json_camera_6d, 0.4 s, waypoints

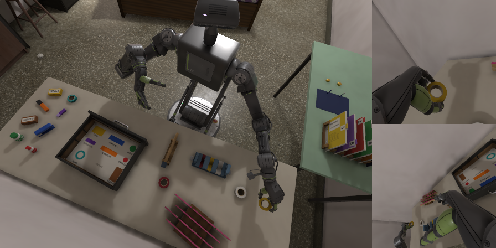R -134 -121 787, 80 59 -6, -59 80 2, 96, tips 15 -12 123, 21 106 124, 4 106 125, -13 107 122, -28 104 102. L 381 380 864, -7 76 64, -47 -59 66, 35, tips 15 -11 125, 15 -78 125, 6 -45 63, -10 -43 56, -22 -42 51. Base. Camera 1024, 5 -42 -91
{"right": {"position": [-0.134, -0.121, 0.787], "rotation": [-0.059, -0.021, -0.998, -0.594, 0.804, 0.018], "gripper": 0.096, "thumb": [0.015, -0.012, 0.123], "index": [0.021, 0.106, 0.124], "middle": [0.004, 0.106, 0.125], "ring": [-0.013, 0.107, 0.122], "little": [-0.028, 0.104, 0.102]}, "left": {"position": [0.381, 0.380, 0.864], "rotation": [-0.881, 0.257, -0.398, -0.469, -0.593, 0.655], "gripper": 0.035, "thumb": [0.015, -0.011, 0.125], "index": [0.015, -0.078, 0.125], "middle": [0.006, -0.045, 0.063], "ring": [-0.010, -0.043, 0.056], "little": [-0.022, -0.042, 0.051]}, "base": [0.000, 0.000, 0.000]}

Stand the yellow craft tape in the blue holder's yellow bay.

{"right": {"position": [-0.134, -0.121, 0.787], "rotation": [-0.060, -0.023, -0.998, -0.594, 0.804, 0.017], "gripper": 0.096, "thumb": [0.015, -0.012, 0.123], "index": [0.021, 0.106, 0.124], "middle": [0.004, 0.106, 0.125], "ring": [-0.013, 0.107, 0.122], "little": [-0.028, 0.104, 0.102]}, "left": {"position": [0.304, 0.348, 0.844], "rotation": [-0.988, 0.154, 0.016, -0.085, -0.623, 0.778], "gripper": 0.020, "thumb": [0.016, -0.030, 0.122], "index": [0.017, -0.061, 0.123], "middle": [0.006, -0.044, 0.063], "ring": [-0.010, -0.043, 0.056], "little": [-0.022, -0.042, 0.051]}, "base": [0.000, 0.000, 0.000]}
